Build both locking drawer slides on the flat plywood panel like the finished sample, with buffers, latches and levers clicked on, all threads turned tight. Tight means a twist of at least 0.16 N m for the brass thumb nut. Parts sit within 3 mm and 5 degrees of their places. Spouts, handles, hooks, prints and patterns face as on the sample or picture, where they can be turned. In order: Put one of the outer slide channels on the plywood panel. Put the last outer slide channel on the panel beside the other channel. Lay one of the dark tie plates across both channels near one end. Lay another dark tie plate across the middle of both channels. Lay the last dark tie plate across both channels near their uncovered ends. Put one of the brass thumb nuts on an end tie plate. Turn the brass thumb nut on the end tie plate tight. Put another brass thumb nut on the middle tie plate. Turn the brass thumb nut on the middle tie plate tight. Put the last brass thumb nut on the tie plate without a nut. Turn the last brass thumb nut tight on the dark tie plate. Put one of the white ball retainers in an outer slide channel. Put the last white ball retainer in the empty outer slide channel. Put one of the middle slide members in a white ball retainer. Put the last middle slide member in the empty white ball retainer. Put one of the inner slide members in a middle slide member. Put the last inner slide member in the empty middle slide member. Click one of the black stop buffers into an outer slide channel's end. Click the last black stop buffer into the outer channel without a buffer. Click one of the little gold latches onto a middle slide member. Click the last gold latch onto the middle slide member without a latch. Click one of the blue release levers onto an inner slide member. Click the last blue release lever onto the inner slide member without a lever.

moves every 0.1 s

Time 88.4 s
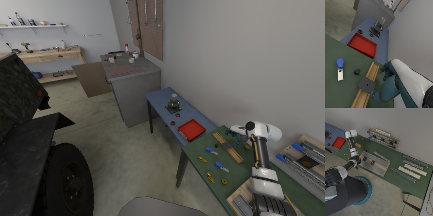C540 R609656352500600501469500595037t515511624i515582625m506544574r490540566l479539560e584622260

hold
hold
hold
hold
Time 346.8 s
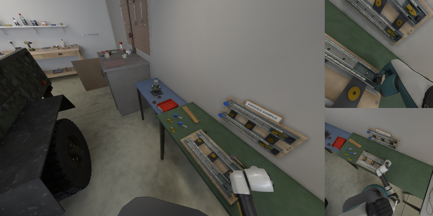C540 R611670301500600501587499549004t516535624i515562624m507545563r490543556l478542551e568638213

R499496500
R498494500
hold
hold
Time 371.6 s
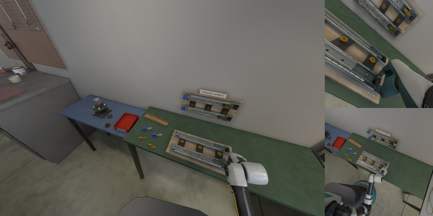C540 R595669318501600502537498593006t514531624i516559625m507545563r490543556l478542550e565640220

R499519499
hold
hold
R499509499
R499500499
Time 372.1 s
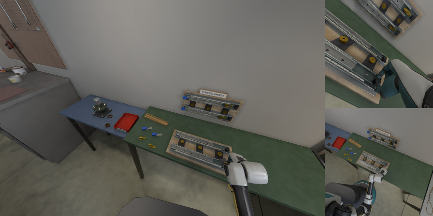C540 R595669317501600501538499593006t514531624i516559625m507545563r490543556l478542550e565640221

R499496499
R499495499
hold
hold
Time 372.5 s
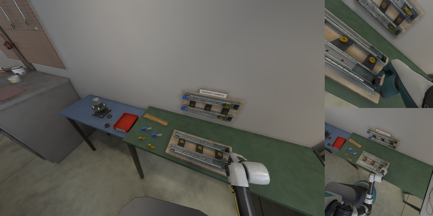C540 R594669315500600500538500593006t515531624i516559625m507545563r490543556l478542550e564640218

hold
R499497500t502517495i503483494
R499498500t500499500i500499500
Rt500498500i500502500
R498499500t500496500i499504500
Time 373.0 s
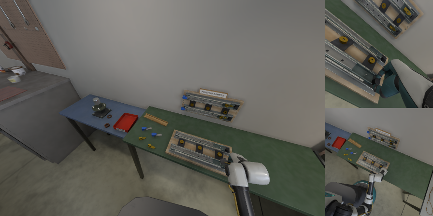C540 R594669316501600500537499593009t515529624i516561626m507545563r490543556l478542550e564640219

Rt500494499i499507499m500500502r500499502l500499501
R499498500t500494500i498507499m500499507r500496504l501498505
R499493500i498508500m499499509r500499505l500499504
R499486500t500494501i498508501m499499507r500499503l501498506
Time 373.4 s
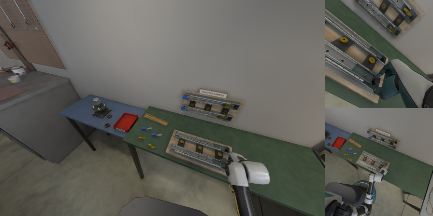C540 R594668316500600500537500593014t515526623i515567624m507543569r490540559l478540554e564640219

R499476500t500498501i499504501m499500506r500500507l501499505
R499470500t501507499i501494499m500500502r500499505
R499474500t501515497i502485497m500500499r500500501l500501500
R499482500t501504499i501496499m500501501r500500501l500500501
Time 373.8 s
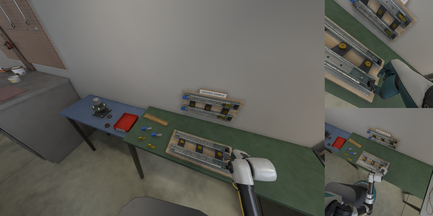C540 R594658316500600500537500593010t515530623i515565624m506543573r490540565l479539559e567639221

R499490501t500496501i500503501r500500501
Ri499507502m500500502
Rm500500501r500500501
hold
hold
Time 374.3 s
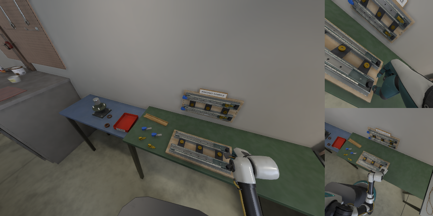C540 R594656316500600500537500593015t515526624i515568625m506544574r490540566l479539560e568639222

R505499498500506500500t500499500
R512499497500513500500
R522499494500524500500
R530499493500533500500
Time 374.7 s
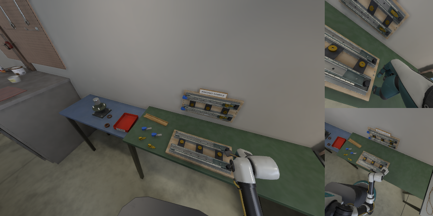C540 R599656315500600500552500586016t515525624i515568625m506544574r490540566l479539560e569638222

R536499491500538500500
R537499491499539500500
R533499492499536499500
R528498493500531499500
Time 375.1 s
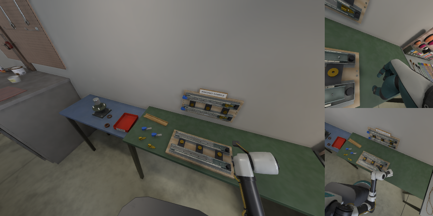C540 R611656312499600500584501555016t515525624i515568625m506544574r490540566l479539560e571637227

R520498495500522499500
R513498497500514500500
R505499498499507500500
hold
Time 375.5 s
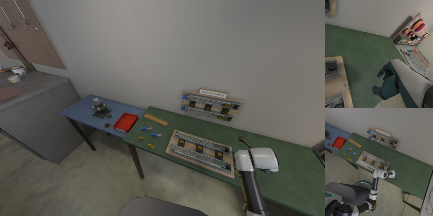C540 R619656310500600500596500529016t515525624i515568625m506544574r490540566l479539560e573636230

hold
hold
hold
B500503500
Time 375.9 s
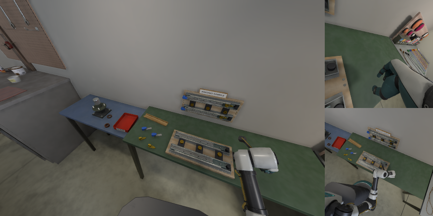C540 R619656310500600499596500529016t515525624i515568625m506544574r490540566l479539560e573636230

B501509500
B502516500
B503523500
B504529500
